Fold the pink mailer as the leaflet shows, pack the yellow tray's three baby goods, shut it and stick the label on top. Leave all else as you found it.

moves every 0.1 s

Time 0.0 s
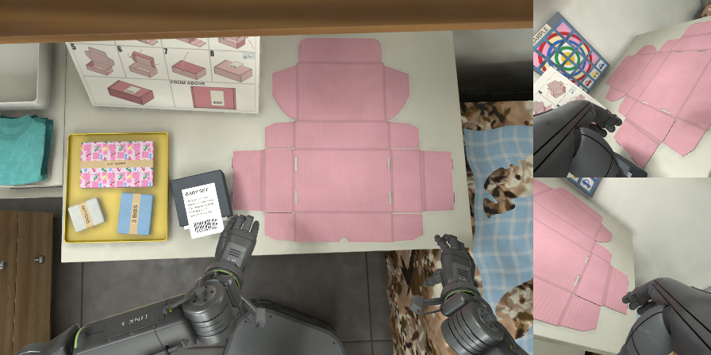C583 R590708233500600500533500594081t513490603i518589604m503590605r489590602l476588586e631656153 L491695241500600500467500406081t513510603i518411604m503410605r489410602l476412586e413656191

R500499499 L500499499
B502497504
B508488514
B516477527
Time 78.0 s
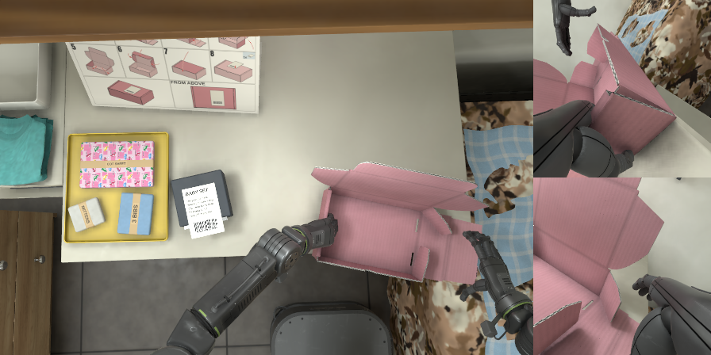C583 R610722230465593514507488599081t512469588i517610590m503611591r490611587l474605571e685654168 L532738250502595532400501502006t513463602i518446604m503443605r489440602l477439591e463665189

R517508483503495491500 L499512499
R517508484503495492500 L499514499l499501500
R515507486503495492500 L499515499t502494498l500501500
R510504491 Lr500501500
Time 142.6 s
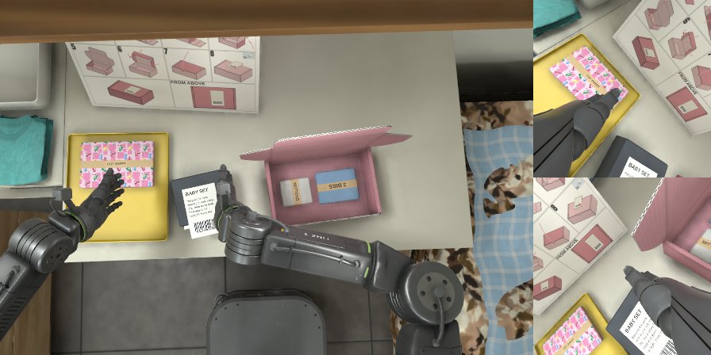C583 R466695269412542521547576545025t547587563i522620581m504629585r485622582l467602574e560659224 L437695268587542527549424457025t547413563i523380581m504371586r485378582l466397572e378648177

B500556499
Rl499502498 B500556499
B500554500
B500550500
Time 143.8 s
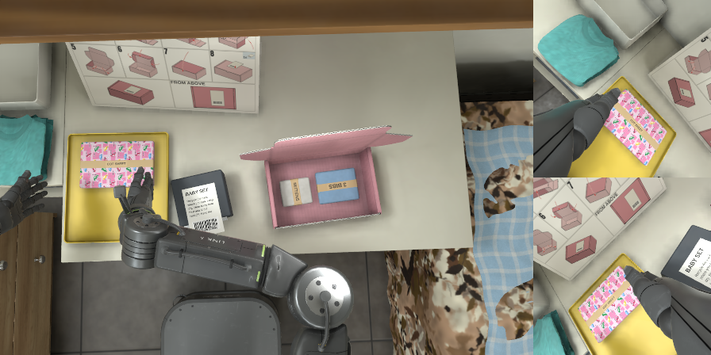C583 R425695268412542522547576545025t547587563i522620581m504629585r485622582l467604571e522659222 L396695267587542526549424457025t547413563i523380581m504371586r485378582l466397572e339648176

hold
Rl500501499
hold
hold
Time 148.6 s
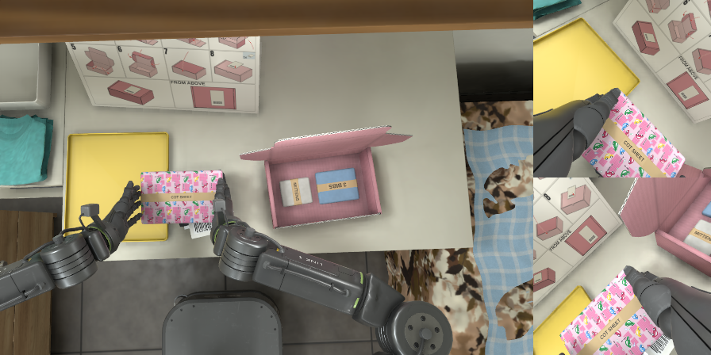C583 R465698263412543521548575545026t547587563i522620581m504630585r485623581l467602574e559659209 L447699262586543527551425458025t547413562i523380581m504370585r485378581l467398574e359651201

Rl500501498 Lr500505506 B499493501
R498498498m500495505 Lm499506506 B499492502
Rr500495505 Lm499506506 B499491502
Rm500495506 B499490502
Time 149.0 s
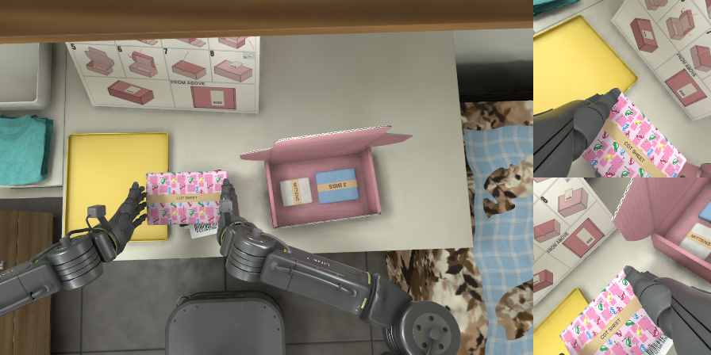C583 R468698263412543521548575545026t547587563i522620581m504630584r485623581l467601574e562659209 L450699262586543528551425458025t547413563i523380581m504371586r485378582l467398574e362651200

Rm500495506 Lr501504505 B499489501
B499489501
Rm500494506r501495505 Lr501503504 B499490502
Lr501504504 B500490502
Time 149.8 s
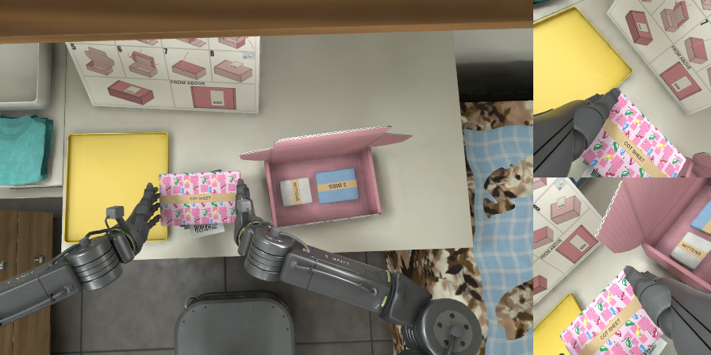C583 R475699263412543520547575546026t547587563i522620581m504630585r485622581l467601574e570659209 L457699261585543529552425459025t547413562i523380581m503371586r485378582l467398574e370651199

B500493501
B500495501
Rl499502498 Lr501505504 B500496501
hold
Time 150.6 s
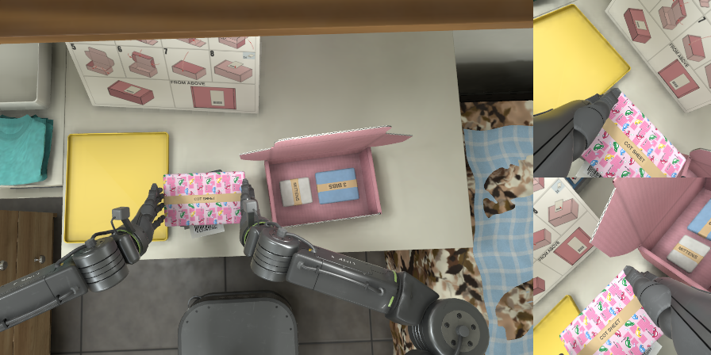C583 R478698262412543520547575546025t547587563i522620581m504629585r485622582l467602573e572659210 L459699261585543529552425459025t547413562i523380581m504371585r486378581l467398573e373651198

B499494501
Rl499502496 B500493501
Rl499502496 Lm499506506r500505505l500498498 B500492502
Rl499502496 Lm499506506 B499491502
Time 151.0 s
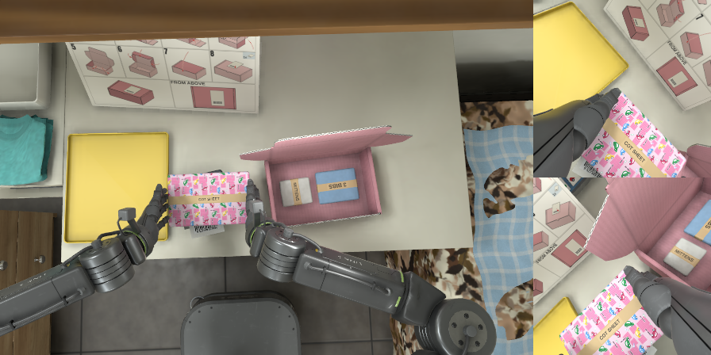C583 R480698262412543520547575546025t547587563i522620581m504629586r485621582l467603573e575659210 L462699261585543529552425459025t547413562i523380581m504371586r486378582l466398573e375651198

Rl499502496 Lr500505505 B499490502
Rr501495505l499502495 Lr501505506l500499498 B499490501
Rl499503494 B499490501
Rl499502497 B499490502
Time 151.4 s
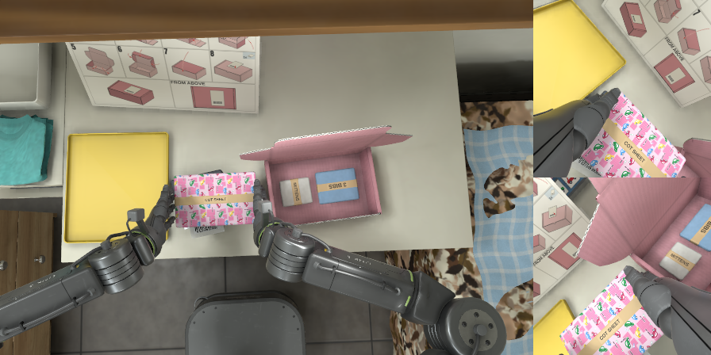C583 R484698262412543519547575546025t547587563i522620581m504629586r485621582l466604571e579659210 L465699261585543530552425459025t547413562i523380581m503371586r485378582l467397572e379651197

Rm499494506l500501498 Ll500499499 B499490502
Rl500500499 Lr501505505 B499491502
B500492501
Rl500501499 Ll499499498 B500493501
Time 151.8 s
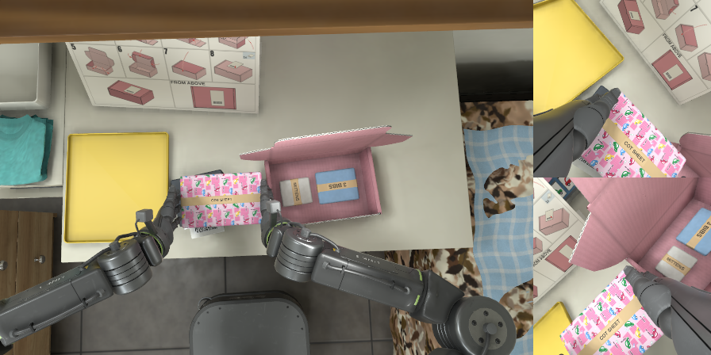C583 R487698262412543519547575547025t547587563i522620581m504629586r485621582l466603572e582659211 L468699260585543530553425460025t547413563i523380581m503371586r485378582l467396571e383651197

Rl501500500 B500494501
Rl500501498 B499496501
Ll500499499
Rl499500500 Lm500506506l500499499 B500499500
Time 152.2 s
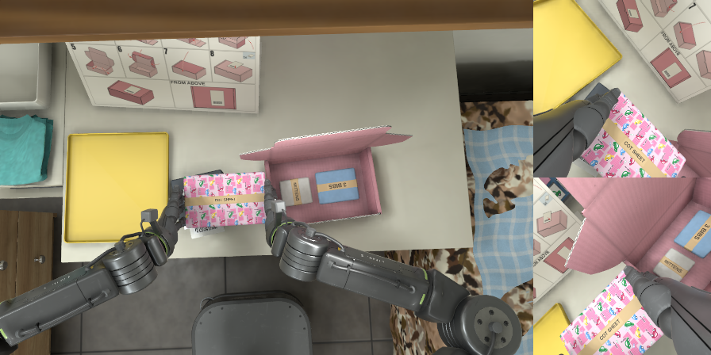C583 R489698262412543518547575547025t547587563i522620581m504629586r485621582l467604571e584659211 L470699260585544530553425460025t547413562i523380581m503371586r485378582l466397572e384651196

Rl500499501 B500499500
Rm500495506 Ll500499498 B500497500
B500495501
B500494501
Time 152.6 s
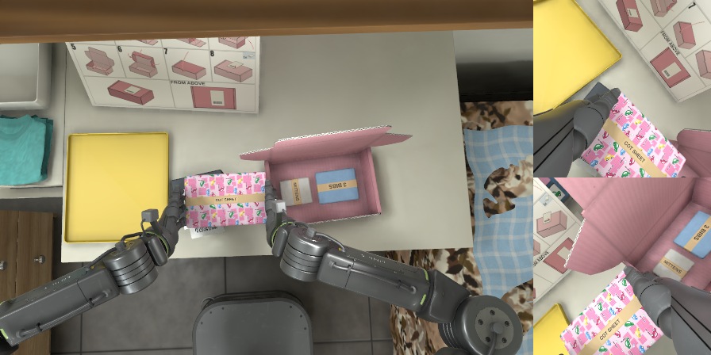C583 R489698262412543518547575547025t547587563i522620581m504629585r485622582l467603571e585659211 L471699260585543530553425460025t547413562i523380581m504371586r485378582l467397572e385651196

Rm500495505 Ll500499499 B499493501
Rm500494506 Ll500499499 B499492501
B499491502
Rr500495506 Ll500499498 B499490502
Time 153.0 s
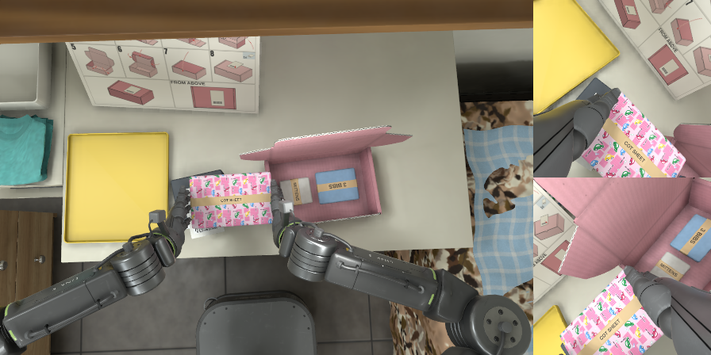C583 R492698262412543518546575547025t547587563i522620581m504629586r485622582l467603571e588659211 L474699260585543531553425460025t547413562i523380581m504371586r485378582l467396571e388651196

B499489502
B499489502
Rr501496505 Ll500499499 B499490502
Rr501495505 B499491501
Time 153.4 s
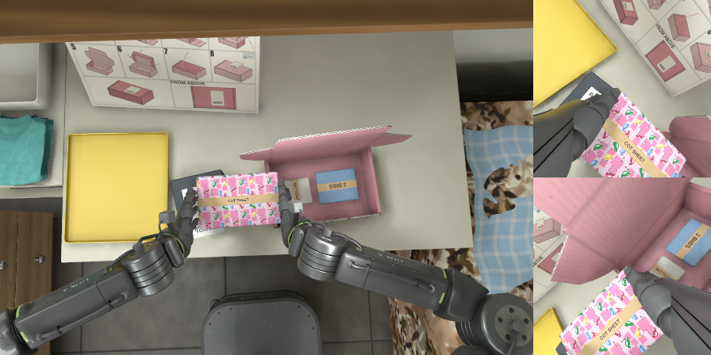C583 R496698262412543518546575547025t547587563i522620581m504629585r485622582l467603571e592659212 L478699260585543531553425460025t547413562i523380581m504371586r485378582l467397572e393651195

Rr501494506 B500491501
Rr501493507 Ll499499498 B500492501
Rr500496504 B499494501
Rr500495505 B499495501
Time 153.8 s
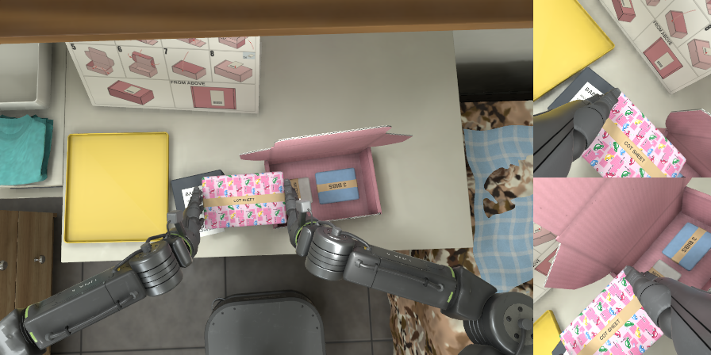C583 R499699262411543517546575547025t547587563i522620581m504629586r485622582l467603571e595659212 L481699260584543531553425461025t547413562i523380581m504371586r485378582l466397572e396651195

Ll500499499 B500496501
Rr501495505 Ll500499499
hold
Ll500499498 B500499500
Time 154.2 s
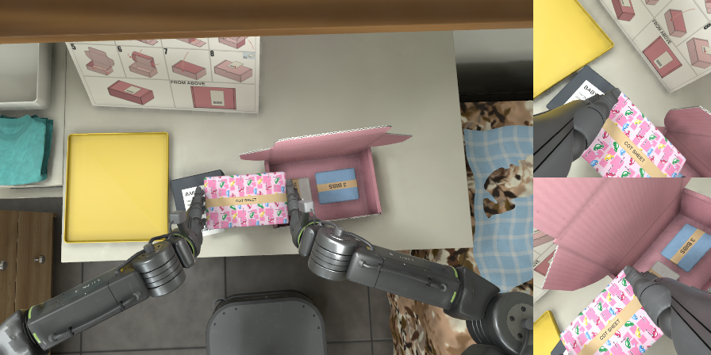C583 R500698262411543517546575547025t547587563i522620581m504629585r485622582l467603571e596659212 L482699260584543532553425461025t547413562i523380581m504371586r485378582l466396571e397651195

B500497501
B499495501
Ll500499499 B499494501
Lm500505506l500499499 B499492501
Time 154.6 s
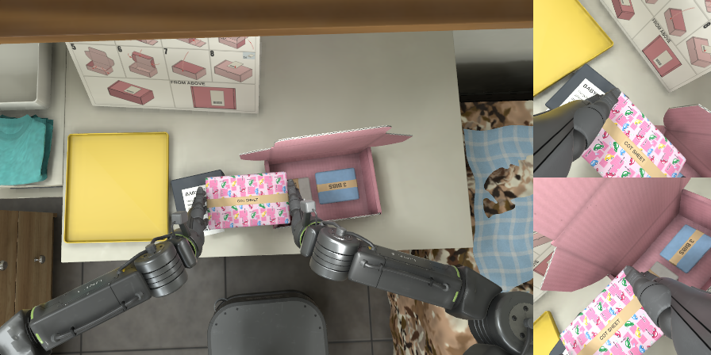C583 R501698262411543517546575547025t547587563i522620581m504629585r485622582l467603571e598659212 L483699260584543532553425461025t547413562i523380581m504371586r485378582l467397572e398651194

B499491501
Ll500499498 B499491501
Lr500505506 B500490502
Lm500506507 B500490502
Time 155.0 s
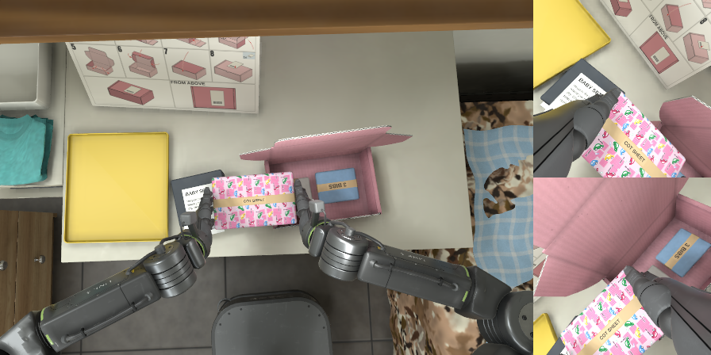C583 R505698262411543517546575548025t547587563i522620581m504629586r485622582l467603571e601659213 L487699260584543532553425461025t547413562i523380581m504371585r485378581l467397572e402651194

Ll499499499 B499490502
Lm500508507 B499490502
Lm500506505r501506507 B499490502
Lm500508507r501507507l500499498 B499491501
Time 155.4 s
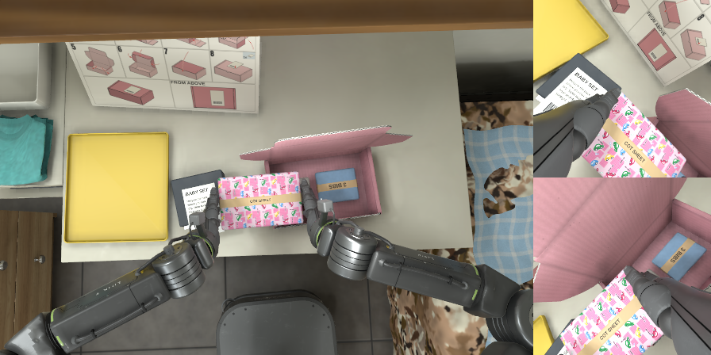C583 R509698262411543516545575548025t547587563i522620581m504629585r485622582l467603571e605659213 L490699260584543533554425461025t547413562i523380581m504371586r485378582l466396571e406651193

Rm499494506 Lm500505505 B499492501
Lr501505505 B500494501
Lr501505505l500499499 B500495501
Lm500505506r501504504l500499499 B500496500
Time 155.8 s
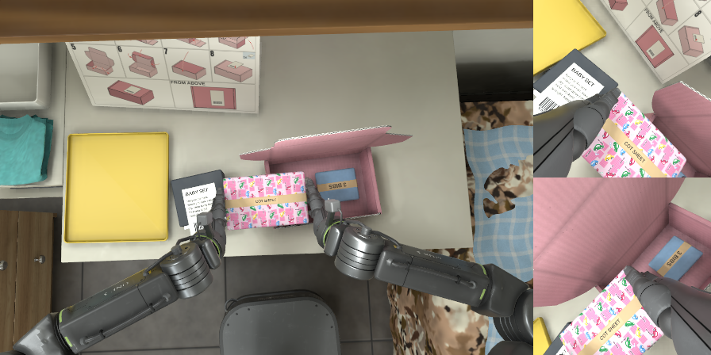C583 R511698262411543516545575548025t547587563i522620581m504629585r485622582l467603571e608659214 L493699260584543533554425462025t547413562i523380581m504372586r485378582l467397572e409651193

hold
Lm500505506l500499499
Lm500505505 B499499501
Lm500506506 B499497501
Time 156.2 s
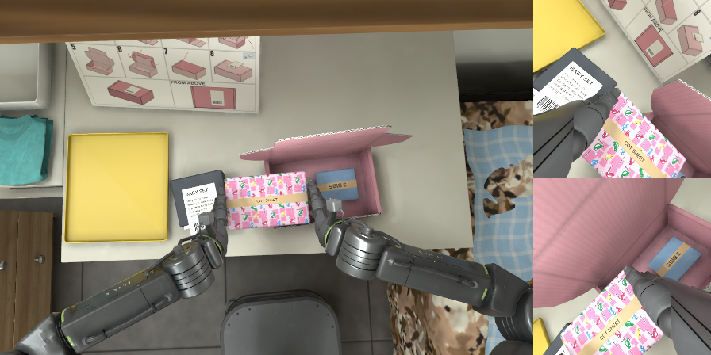C583 R512698262411543516545575548025t547587563i522620581m503629585r485622582l467603571e609659214 L493699260584543533554425462025t547413562i523380581m504371585r485378581l466396570e409651193

Rr500495506 Lr501505505 B500495501
B500494501
B499493501
Rm500494507r501496505 B499491501
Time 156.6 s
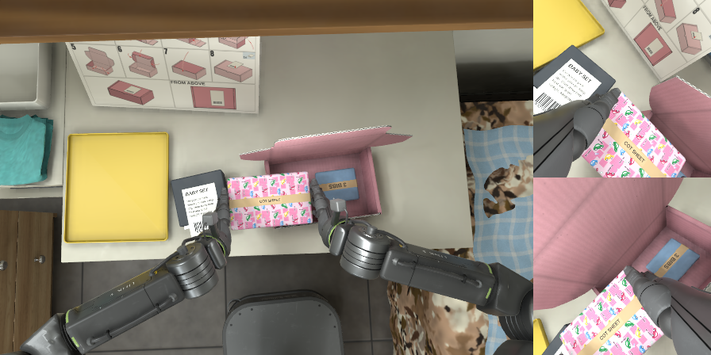C583 R513698262411543515545575548025t547587563i522620581m503629585r485622582l467603571e611659214 L495699260584543533554425462025t547413562i523380581m504371586r485378582l466396570e412651193

Rr501495505 Lr500505505 B499490502
Rr501494506 B499490502
Rm501494506r501493507 B499490502
Rr501496505 Lr501506506 B499490502
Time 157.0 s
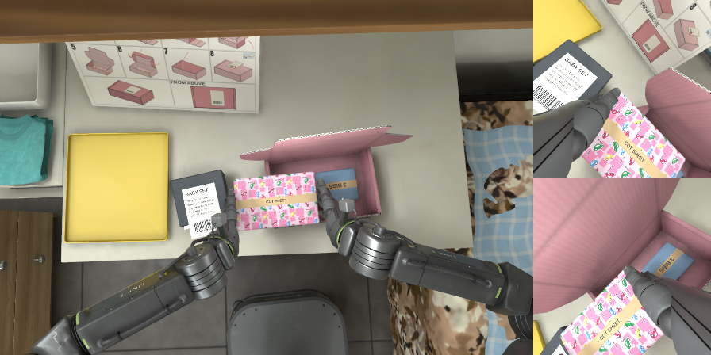C583 R517698262411543515545575548025t547587563i522620581m503629586r485622582l467603571e615659214 L498699259584543534554425462025t547413562i523380581m504371585r485378581l466396570e415651192

B499490502
Rm500494506r501495505 B500490501
Rr501492508 Lr501506507 B500491501
Rr501493507 B499492501
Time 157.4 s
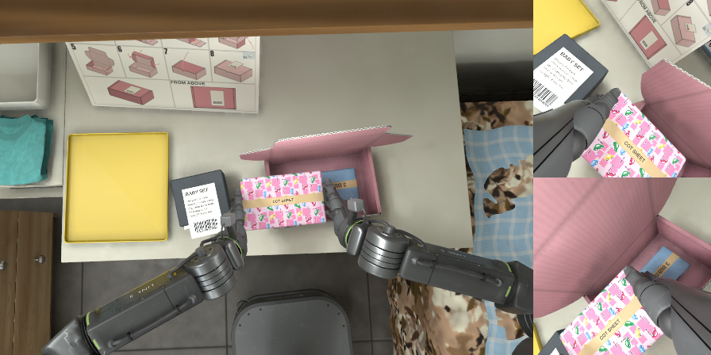C583 R520698262411543515545575549025t547587563i522620581m504629585r485622582l467603571e618659215 L502699260583543534554425462025t547413562i523380581m504371586r485379582l466396570e419651192

Rr501495504 Lr500506506 B499493501
Rm500494506r501497503 B500494501
Rr500496504 B500496501
hold
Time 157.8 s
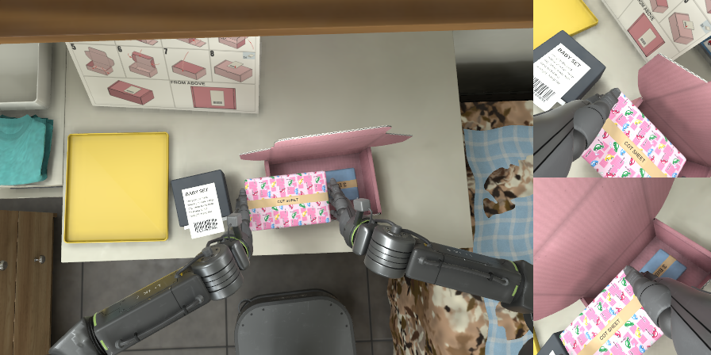C583 R523698262411543514544575549025t547587563i522620581m504629585r486622581l467603571e621659215 L505699260583543534555425462025t547413562i523380581m504371586r485379582l466396570e422651192

hold
B500499500
Lr501506506 B500497501
B499496501
